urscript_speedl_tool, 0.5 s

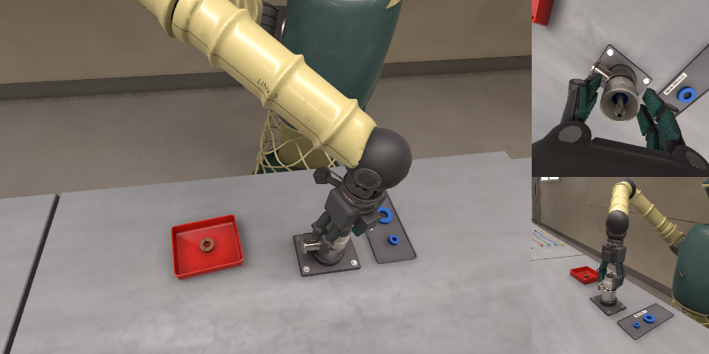R 165 532 250, 0 100 -1, 88 0 48, 69. Base. Camera 1498, 3 81 59, 100 -4 0

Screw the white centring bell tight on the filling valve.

speedl(in_tool([0.001, 0.001, 0.000, 0.01, 0.00, -1.96]), a=5)
rq_move(99)
set_base([0.000, 0.000, 0.000])
